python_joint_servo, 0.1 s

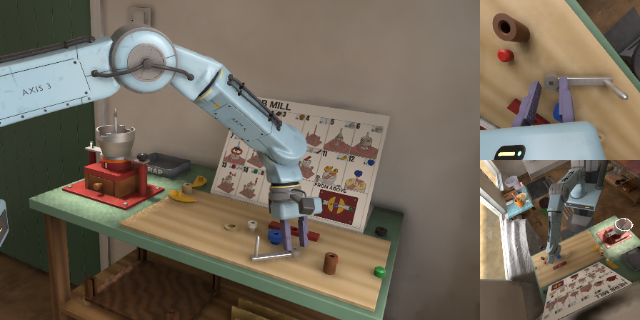R joints -4 66 5 62 -47 64 -97, 733 11 37, 6 -33 -94, -97 -22 2, 31. Torso joints 480. Base. Camera 409 -626 429, 29 91 -30, 96 -28 7
arm.servo_j([-0.073, 1.147, 0.084, 1.079, -0.822, 1.125, -1.688])
arm.gripper.move(0.031)
torso.move(0.480)
base.move(0.000, 0.000, 0.000)

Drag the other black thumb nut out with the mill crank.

arm.servo_j([-0.072, 1.103, 0.085, 1.092, -0.821, 1.158, -1.714])
